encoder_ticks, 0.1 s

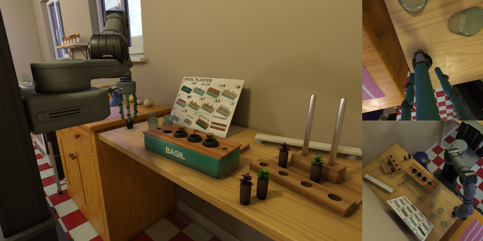R joints -8 -47 57 85 -10 43 13, 462 378 65, 0 1 -100, 50 -87 -1, 66. Torso joints 881. Base. Camera -111 -639 370, 66 69 -28, 72 -70 -2
1953,1518,2699,3019,1931,2538,2196,66,881,0,0,2048

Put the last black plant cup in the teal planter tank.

1953,1517,2715,3017,1936,2519,2202,66,881,0,0,2048
